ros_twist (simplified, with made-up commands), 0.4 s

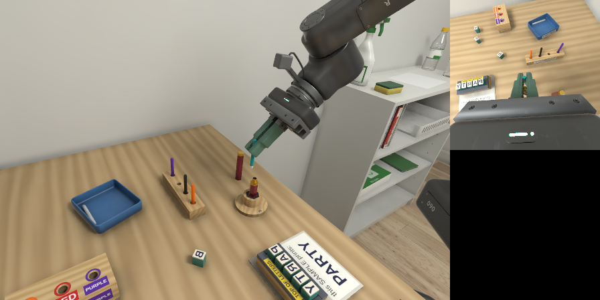R 586 -30 148, 61 34 -71, 49 -87 0, 5. Camera 615 427 414, 5 -85 -52, -99 -9 6

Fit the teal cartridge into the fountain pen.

twist: {linear: {x: -0.018, y: 0.002, z: -0.034}, angular: {x: 0.00, y: 0.00, z: -0.04}}
gripper: {position: 0.005}
